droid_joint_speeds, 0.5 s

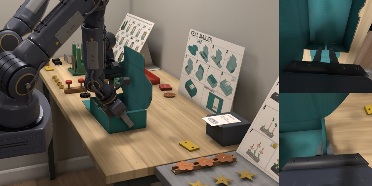R joints -29 59 -7 120 44 -33 -28, 459 -42 30, 57 3 -82, 6 -100 0, 8. L joints 13 43 20 109 -52 44 -42, 441 184 72, 1 0 -100, -100 -6 -1, 24. Torso joints 570. Base. Camera 5 -1393 640, 33 89 -33, 94 -34 0

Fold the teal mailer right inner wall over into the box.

[0.01, 0.04, 0.00, -0.02, -0.02, -0.02, 0.01, 0.92, 0.00, 0.00, 0.00, 0.00, 0.00, 0.00, 0.00, 0.74, -0.001, 0.000, 0.000, 0.000]
